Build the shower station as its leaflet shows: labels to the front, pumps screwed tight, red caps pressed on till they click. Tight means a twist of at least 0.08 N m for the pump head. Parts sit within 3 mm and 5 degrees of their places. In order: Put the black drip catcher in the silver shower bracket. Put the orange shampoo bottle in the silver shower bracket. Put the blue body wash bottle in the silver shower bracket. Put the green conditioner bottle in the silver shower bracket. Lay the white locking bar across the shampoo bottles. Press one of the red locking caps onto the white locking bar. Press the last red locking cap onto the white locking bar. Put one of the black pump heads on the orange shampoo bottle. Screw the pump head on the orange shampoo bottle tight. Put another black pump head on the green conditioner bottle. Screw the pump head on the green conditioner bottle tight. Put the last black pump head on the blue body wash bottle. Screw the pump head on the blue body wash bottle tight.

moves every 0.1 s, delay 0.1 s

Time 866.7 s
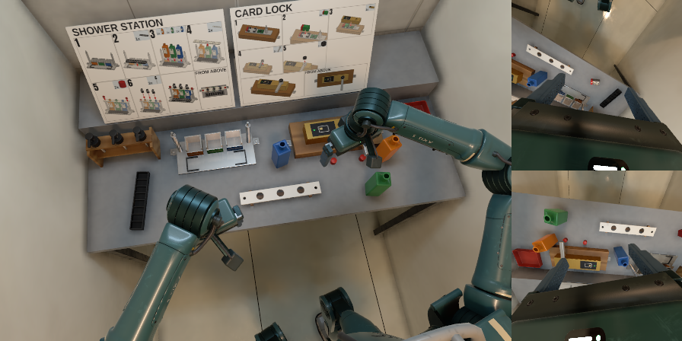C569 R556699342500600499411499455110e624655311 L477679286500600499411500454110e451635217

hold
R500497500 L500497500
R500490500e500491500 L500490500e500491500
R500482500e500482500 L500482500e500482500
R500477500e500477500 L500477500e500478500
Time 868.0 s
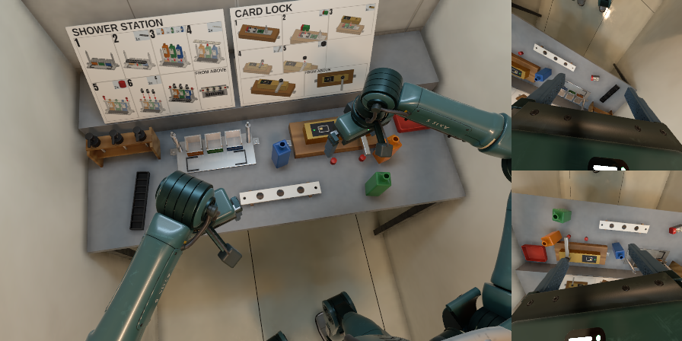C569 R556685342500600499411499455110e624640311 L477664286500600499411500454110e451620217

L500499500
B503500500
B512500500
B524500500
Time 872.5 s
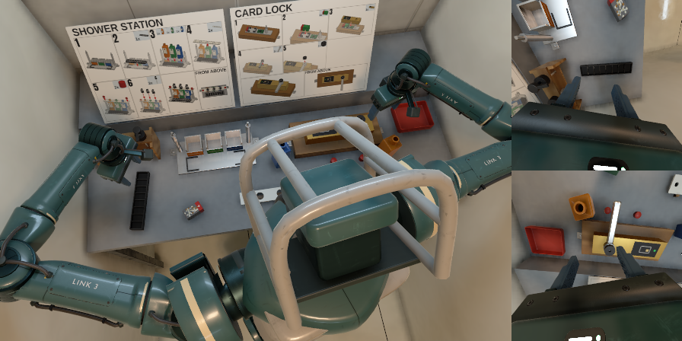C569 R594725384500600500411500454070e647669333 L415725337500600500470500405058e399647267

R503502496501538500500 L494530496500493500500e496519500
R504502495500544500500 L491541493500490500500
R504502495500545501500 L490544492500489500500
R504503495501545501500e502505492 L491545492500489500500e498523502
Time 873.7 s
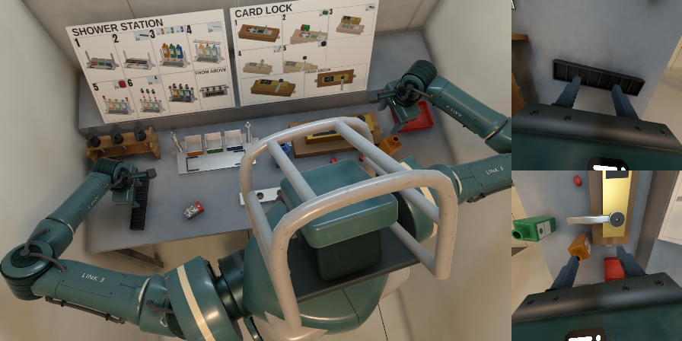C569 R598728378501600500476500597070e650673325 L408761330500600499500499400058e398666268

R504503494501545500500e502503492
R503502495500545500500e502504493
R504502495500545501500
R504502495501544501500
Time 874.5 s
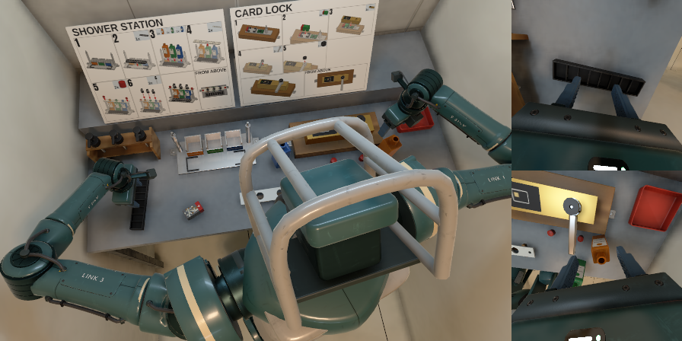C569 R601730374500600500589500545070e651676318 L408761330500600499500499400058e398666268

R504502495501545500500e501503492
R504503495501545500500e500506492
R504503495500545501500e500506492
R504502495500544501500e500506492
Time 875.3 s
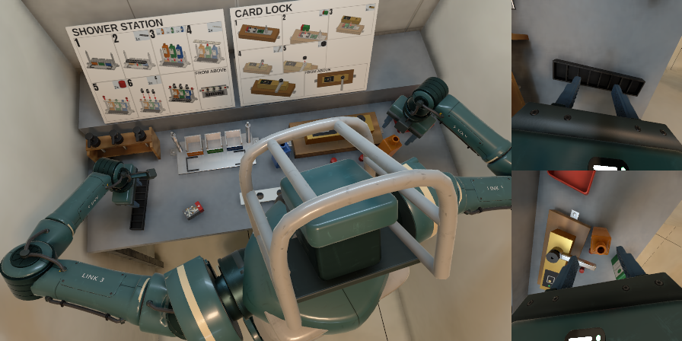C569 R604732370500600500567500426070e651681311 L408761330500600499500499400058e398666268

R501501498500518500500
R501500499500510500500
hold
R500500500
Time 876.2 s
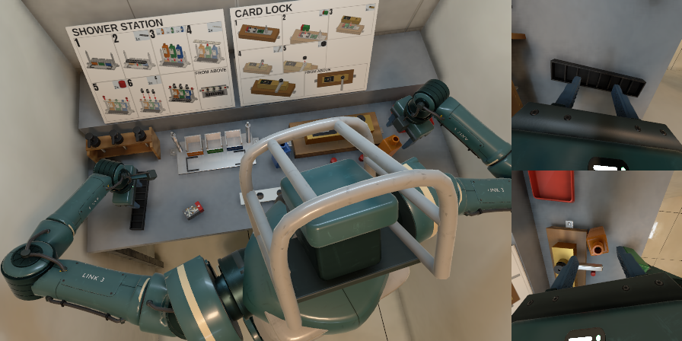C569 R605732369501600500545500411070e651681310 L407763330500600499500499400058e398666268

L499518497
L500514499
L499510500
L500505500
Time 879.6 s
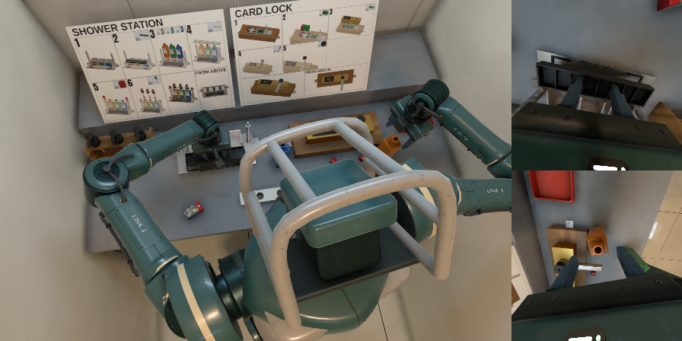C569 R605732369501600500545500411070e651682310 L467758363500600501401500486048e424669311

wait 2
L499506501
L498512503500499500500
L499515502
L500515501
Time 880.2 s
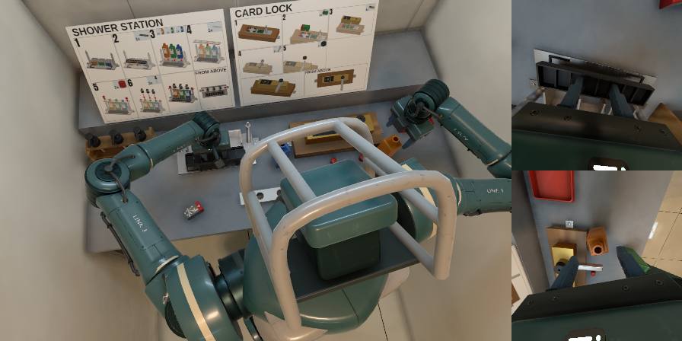C569 R605732369501600500545500411070e651682310 L467761363500600500401500485048e424671312

L500513500
L500510500
L500507499
L501505498
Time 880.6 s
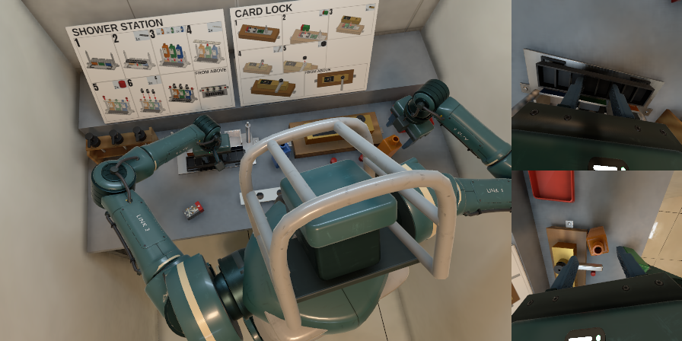C569 R605732369501600500545500411070e651682310 L466766364500600500401500485048e426674312

L501502499
L502501501
L501501503
L499501503
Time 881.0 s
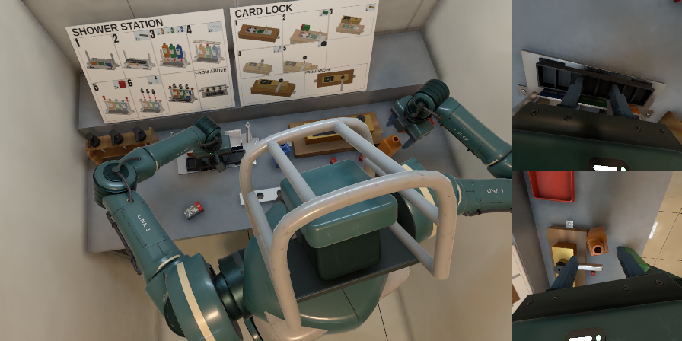C569 R605732369501600500545500411070e651682310 L467767363500600500401500485048e426675313

L497501501
hold
L499500498
hold
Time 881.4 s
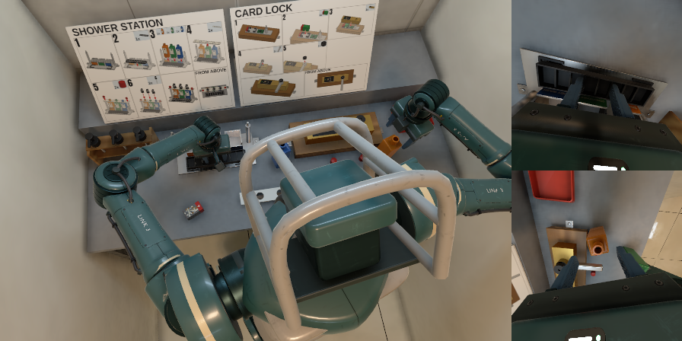C569 R605732369501600500545500411070e651682310 L466768364500600501401500486048e426675312

L500502499
L500503500
L500503500
hold
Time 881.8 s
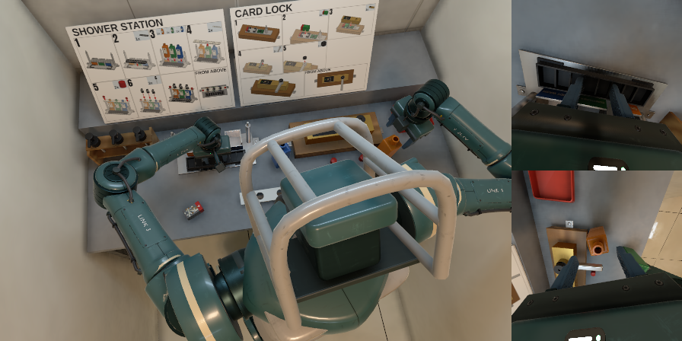C569 R605732369501600500545500411070e651682310 L466768364500600501401500486048e426675312

hold
L500501500500499500510
hold
hold
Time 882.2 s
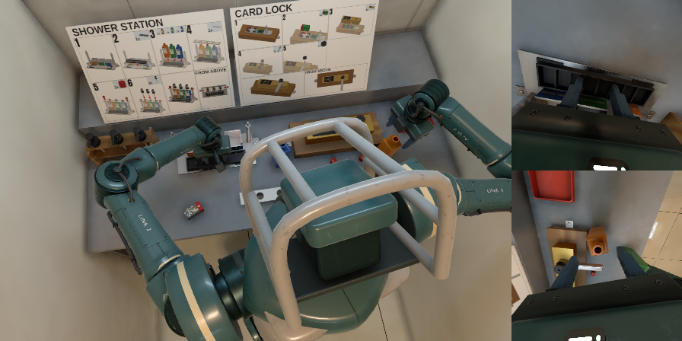C569 R605732369501600500545500411070e651682310 L466769364500600500401500485052e426676313

hold
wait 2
L499485499
L497469496
L489462486
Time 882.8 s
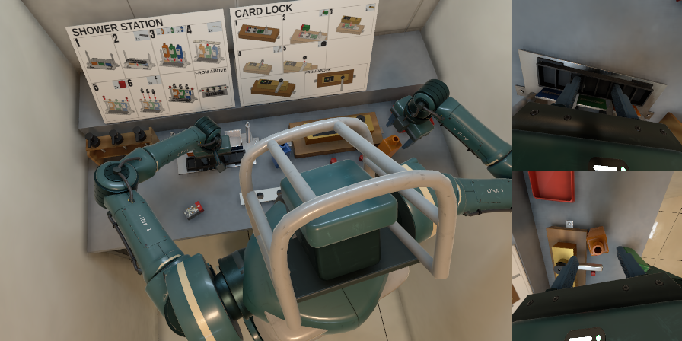C569 R605732369501600500545500411070e651682310 L466766363500600500401500485058e426674312

Re500500499 L480464473e472471475
L473468465e468471466
L470472461499501500500
L469474459
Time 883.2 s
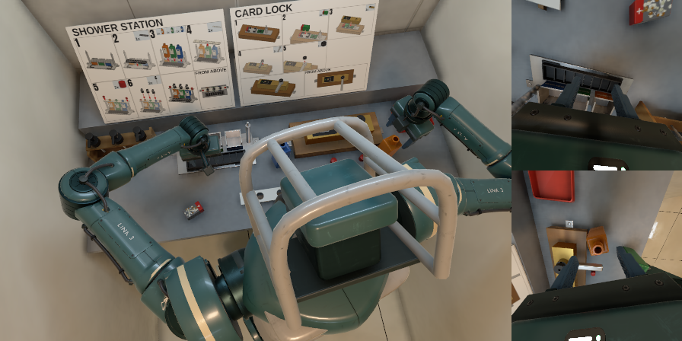C569 R605732369500600500545500411070e651682310 L459751354500600501401500485058e415662302

L468473459
L468474459
L469474460
L469474460e484490443
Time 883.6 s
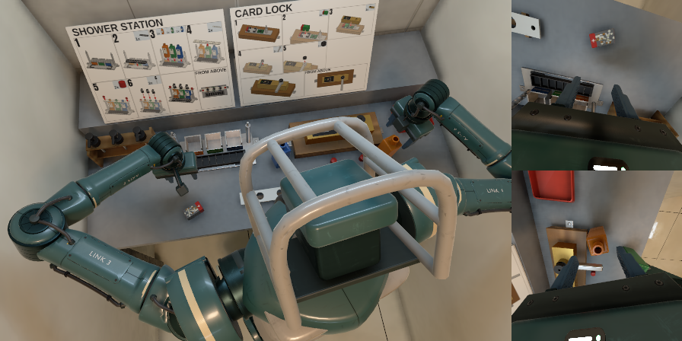C569 R605732369500600500545500411070e651682310 L445739336500600501401500485058e402655281

L469475460e489494443
L473478464e493498446
L477481470
L483486478
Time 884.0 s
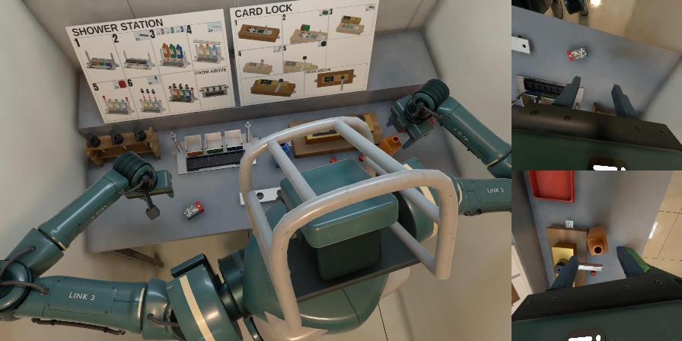C569 R605732369501600500545500411070e651682310 L433728320500600501401501485058e397652256

L488491486
L494496493
hold
hold
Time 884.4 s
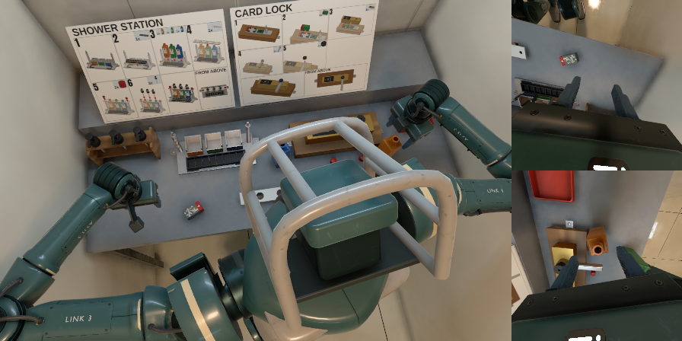C569 R605732369501600500545500411070e651682310 L427724313501600500401501485058e397654246

hold
hold
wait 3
R500501500500488500500
R500502499500475500500
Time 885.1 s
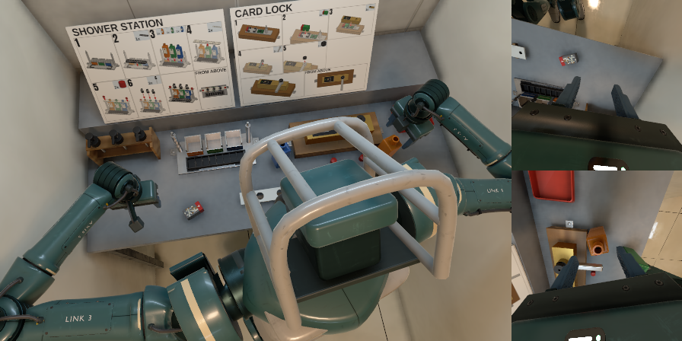C569 R605732369501600500545500411070e651682310 L427724313500600500401500485058e397654246

R500503499499467500500e500498500
R500503499499463500500
R500503500500461500500
R500503500500461500500e501497498
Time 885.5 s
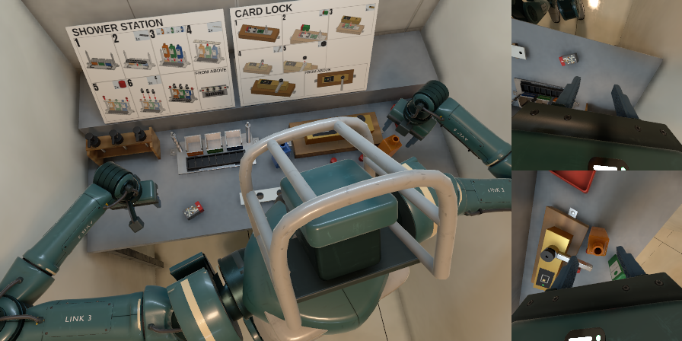C569 R605733368500600500580500440070e651680310 L427724313500600500401500485058e397654246

R500504499499461499500
R501505499499461499500e500498501
R501505500500461500500e500499499
R500506500500463500500e501498498
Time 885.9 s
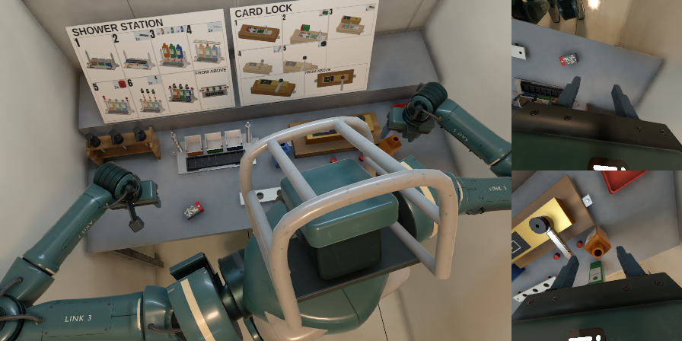C569 R605735368500600500600500494070e651679310 L427724313500600500401500485058e397654246

R500510499500469500500e500497500
R500516500500476500500
R500522500500486500500
R500526500
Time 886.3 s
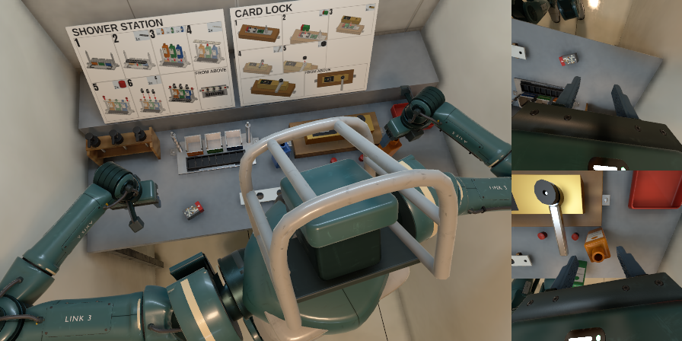C569 R605740368500600500592500540070e652677310 L427724313500600500401500485058e397654246

R500523500e499501505
R500517500500501500460
R500509500
hold
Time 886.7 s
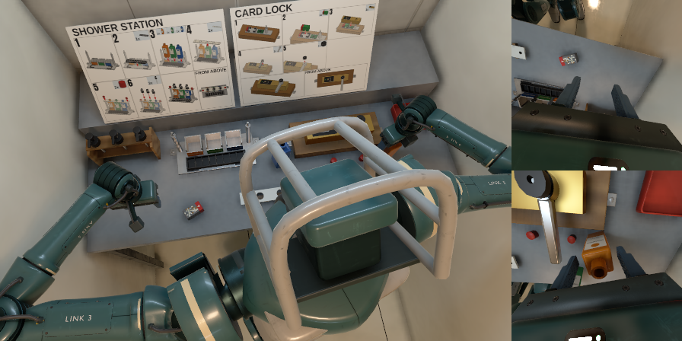C569 R605749368500600500590500543070e652677312 L427724313500600500401500485058e397654246

hold
hold
hold
hold
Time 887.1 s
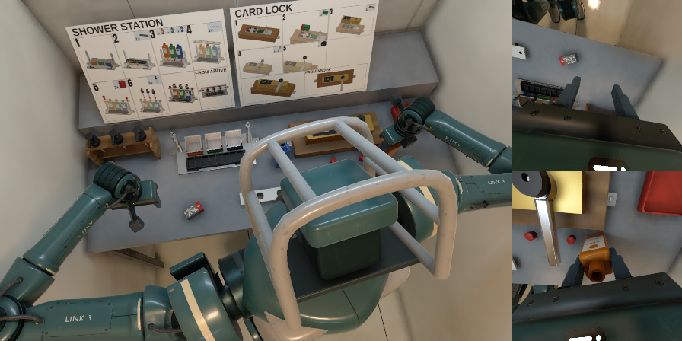C569 R605750368500600500590500543044e652677312 L427724313500600500401500485058e397654246

hold
R500485501500499500500
R501468502500497500500
R502455503500492500500e500502494
R502448504499486500500e500504498
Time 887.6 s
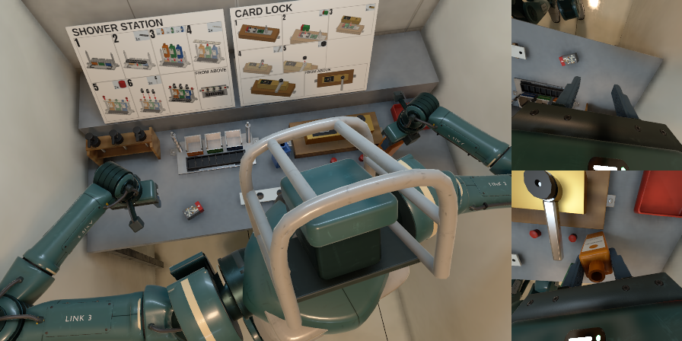C569 R605743368500600501589500545044e652676310 L427724313500600500401500485058e397654246

R502444505499481500500e499501506
R500444504499477499500e500493512
R492447504500474499500e499482520
R481451506500472500500e499476527
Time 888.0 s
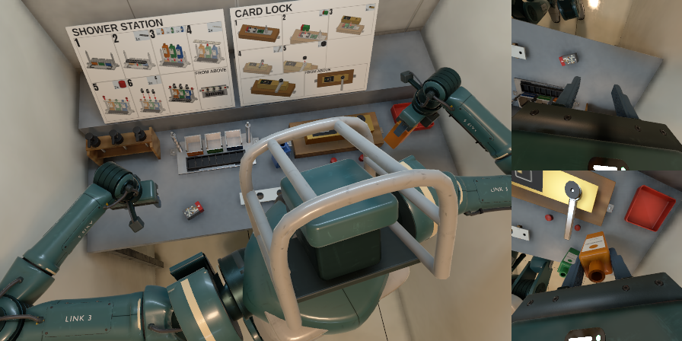C569 R606720370500600500574500567044e652676312 L428724313500600500401500485058e397654246

R464464508499471500500e494477542
R450478508499471500500
R442489508500473500500
R440496506500476500500
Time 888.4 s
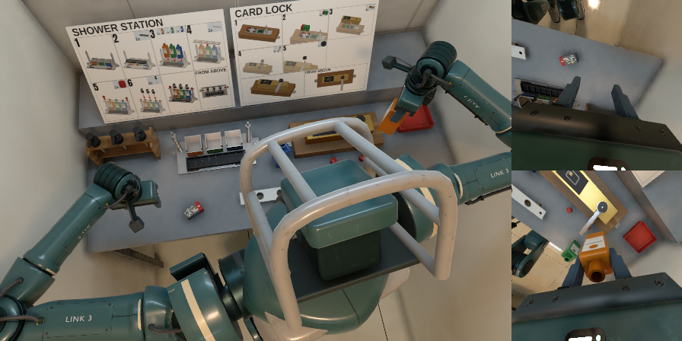C569 R592704373500600500540500592044e649667328 L428724313500600500401500485058e397654246

R439500501500477501500
R439500497500477501500e466488550
R441500492500477501500e461487547
R443500490500477501500e458485542
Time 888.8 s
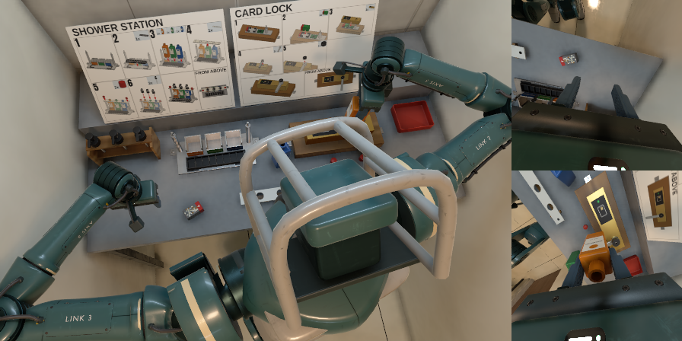C569 R566703374500600500505500600044e636662352 L428724313500600500401500485058e397654246

R444500491499477501500e454488539
R445499494500478500500
R445500497500478500500
R444500499500477501500
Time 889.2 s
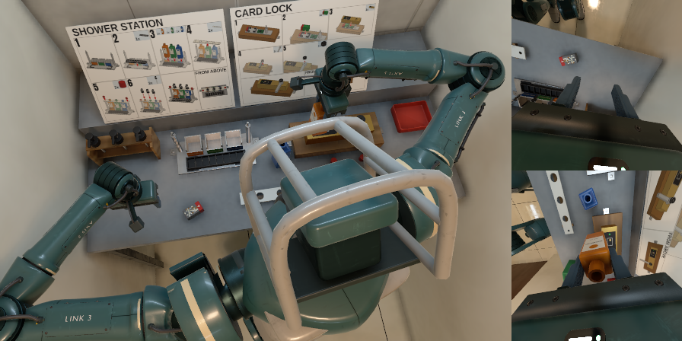C569 R542703371501600500471500596044e616657370 L427724313500600500401500485058e397654246

R444500500500477501500
R444500501500477501500e444494515
R444501502500477501500
R444503503500477501500
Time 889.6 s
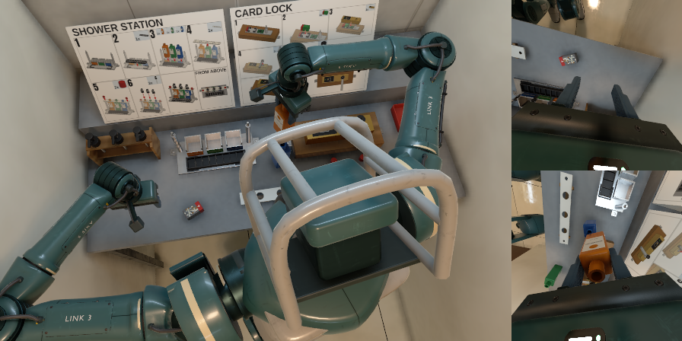C569 R518703371500600500440501580044e591655380 L427724313500600500401500485058e397654246

R444507502500477501500
R445511502501477501500
R447517502501477501500
R448522502500477500500
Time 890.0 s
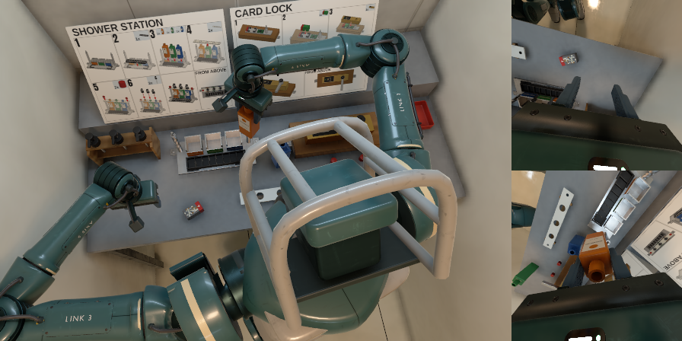C569 R494706371500600500416500555044e567656381 L427724313500600500401500485058e397654246

R450525503500477500500
R451526503501477501500
R451527503501477501500
R452527503501478501500
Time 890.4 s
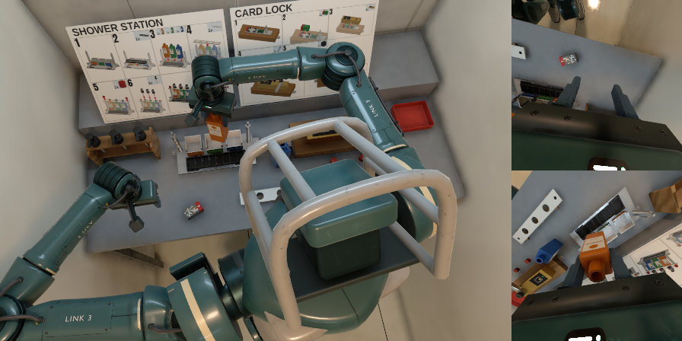C569 R471716372500600499403501523044e546662376 L427724313500600500401500485058e397654246

R458525502501481501500
R465520502501484501500
R475515503500488500500
R484510503500492500500
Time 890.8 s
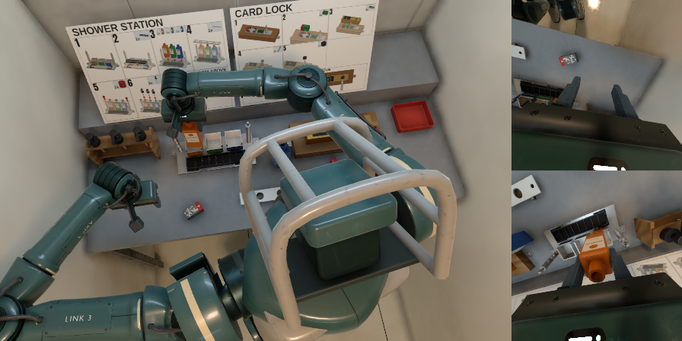C569 R453726372500600500400500494044e527668366 L427724313500600500401500485058e397654246

R492505503501496501500
hold
hold
hold
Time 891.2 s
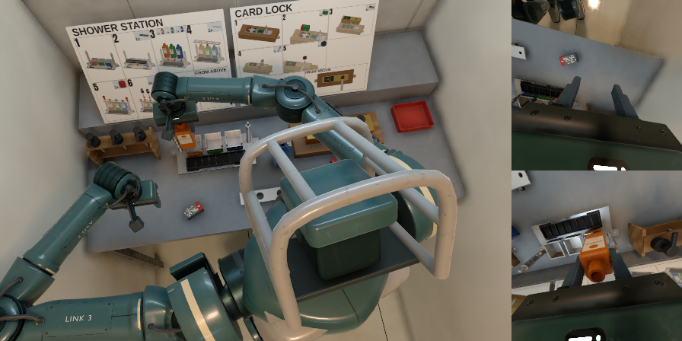C569 R448729373499600500401499486044e522669361 L427724313500600500401500485058e397654246

hold
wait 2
R502501504
R504503507500500499500
R504505509
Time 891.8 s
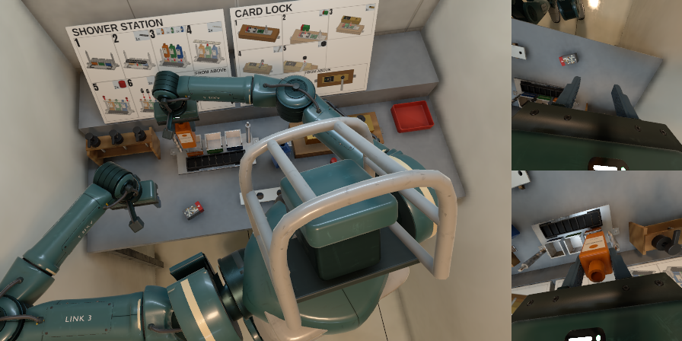C569 R449729374500600500401500486044e523669362 L427724313500600500401500485058e397654246

R503506507
R502508504500501500500
R501510502
R500510500500500500500
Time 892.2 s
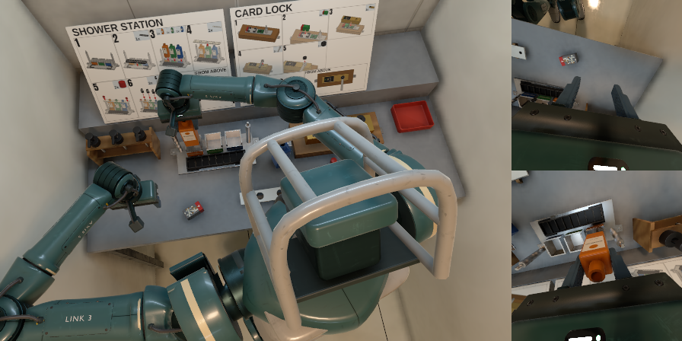C569 R450732377500600500401500487044e523671362 L427724313500600500401500485058e397654246

R500510500
R500510500
R500509500
R500509499
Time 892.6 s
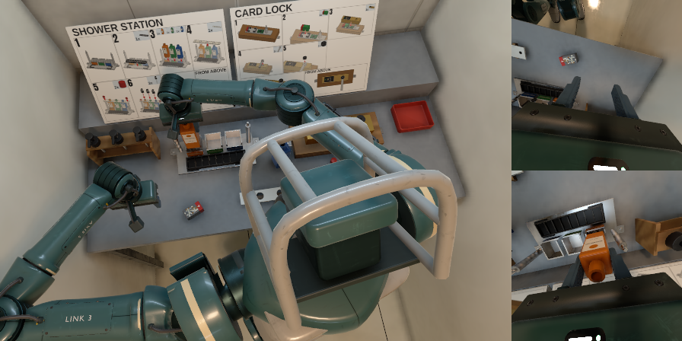C569 R450737377500600500401500487044e523673361 L427724313500600500401500485058e397654246

R500508500
R500505500
hold
hold
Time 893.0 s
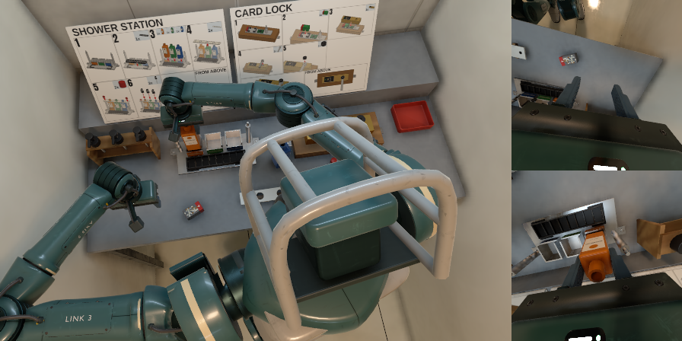C569 R450739377500600500401500487044e523675361 L427724313500600500401500485058e397654246

R500506500
R500512500
R500515500
R500515500
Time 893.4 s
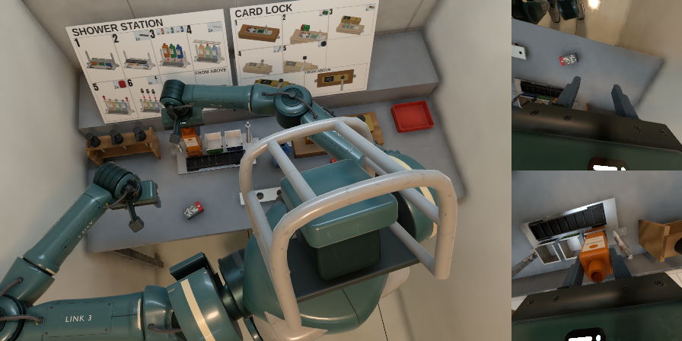C569 R450743377500600500401500487044e522676360 L427724313500600500401500485058e397654246

R500513500
R500510500
hold
R500501500
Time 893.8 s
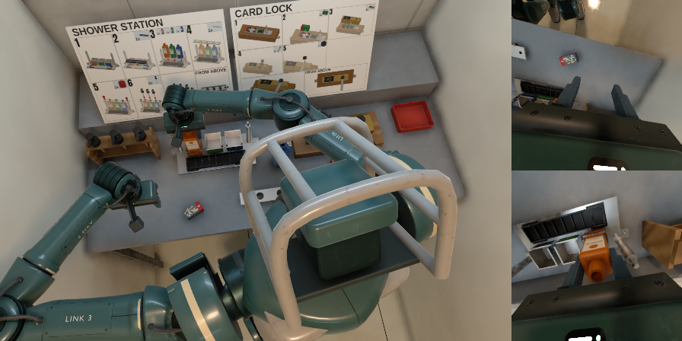C569 R450748377500600500401500487044e521679359 L427724313500600500401500485058e397654246

hold
hold
R500501500500500500510
R500501500500500500507
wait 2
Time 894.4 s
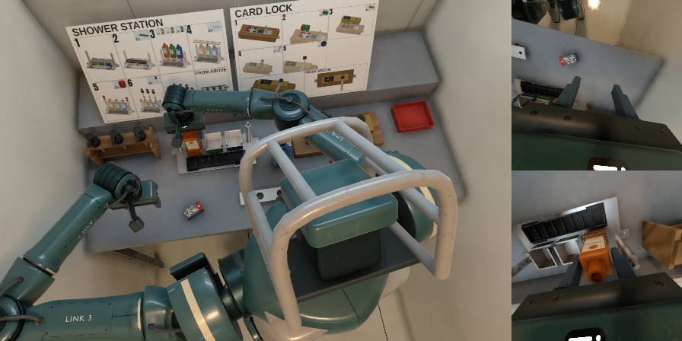C569 R450748377500600500401500487051e521679359 L427724313500600500401500485058e397654246

hold
hold
R500484500 L489497509500484500500
R500468500500500500519 L477495519500469500500
R500455501 L471494524500461500500e500493512
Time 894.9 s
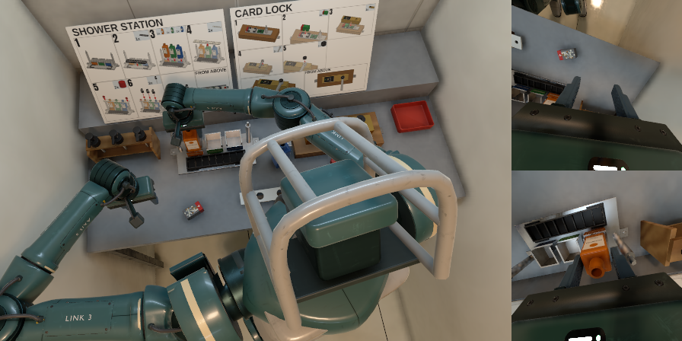C569 R450743377500600500401500487051e522678359 L424723315500600500405500470058e397654247

R500449500 L470493525500458500500e501492516
R500444500 L469492526500456500500e501493517
R500445500 L469493526500456500500e501495518
R500445500 L469493526500456500500e502494520
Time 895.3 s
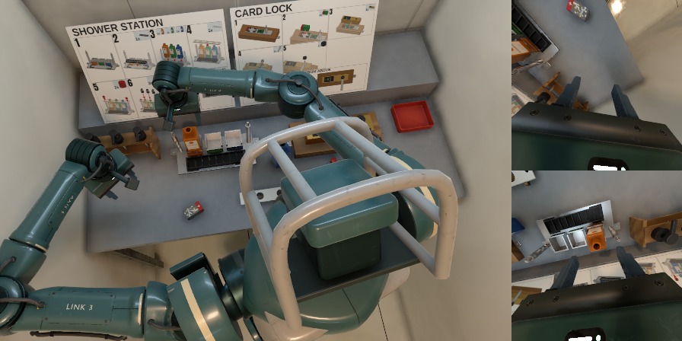C569 R450721377500600500401500487070e524667362 L411720326500600499442500419058e397651253

R501446500500501499500 L469493526500457500500e503494521
R505446500500506499500 L469493526500457500500e504495523
R510448500500513500500 L470493525500458500500e505495523
R520458501500526500500 L473494522501463500500
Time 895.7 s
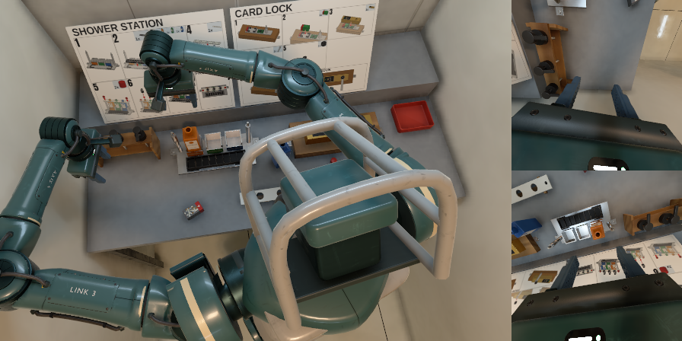C569 R451697377500600500400500493070e523654361 L397717338501600499503499400058e398649263

R529470500500538500500 L478495519501469501500
R533482500500544500500 L484497514500478501500
R534491500500545500500 L490498509500486500500
R533497500500545500500 L495499504500493500500
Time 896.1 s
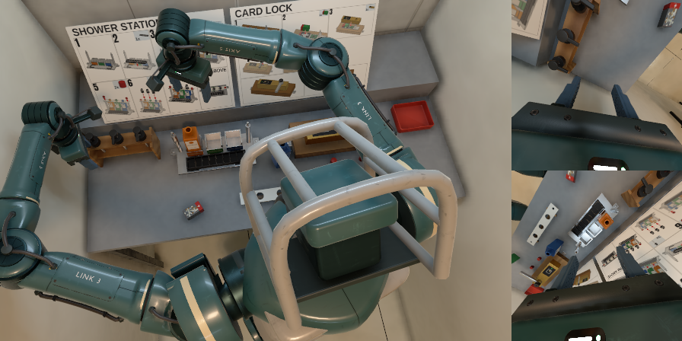C569 R464685377500600500412500547070e534647368 L389715345500600499543499410058e400648272

R533499500500545500500
R533500500499545500500
R533501500499545500500
R533502500500545500500e534494509
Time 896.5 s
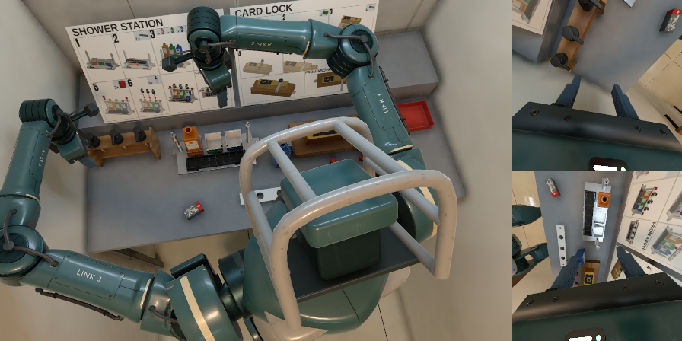C569 R478685376500600500461500592070e550645375 L388715345500600499547499412058e401648273

R534502499500545500500
R534505500499545500500 L500500500
R533513500499544500500
R529526500500540500500
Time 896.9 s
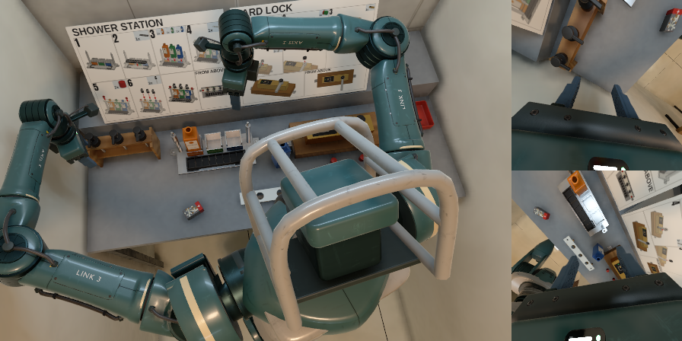C569 R493687376499600500527500596070e565644378 L388715345500600499547499411058e401648273

R525538500500534500500
R515548500499521499500
R506553500499509499500
R501554499e500521503
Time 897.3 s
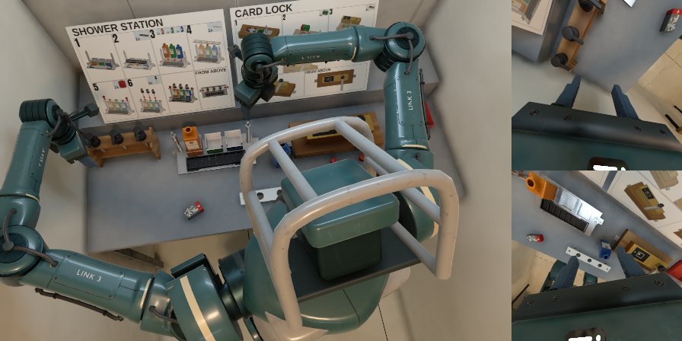C569 R502704376500600500563500577070e576650381 L388715345500600499546499411058e401648273

R500553500
R500547500500500501500
R499539500
R500528500
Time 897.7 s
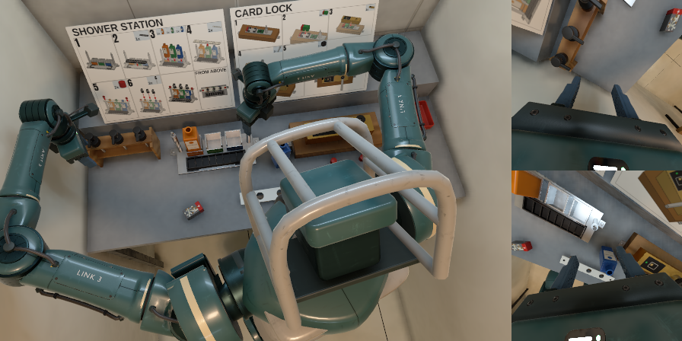C569 R502726376500600499564500577070e575660382 L388715345500600499546499411058e401648273

R500518499
R500509500
hold
hold
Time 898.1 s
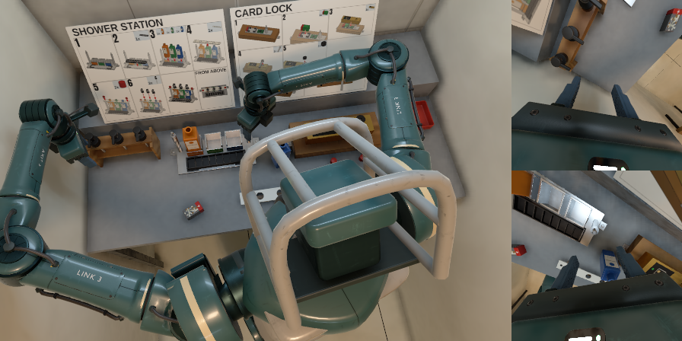C569 R502733376500600500564500577070e575664382 L388715345500600499546499411058e401648273

hold
B499502496
B497508484
B495516467
B493523452
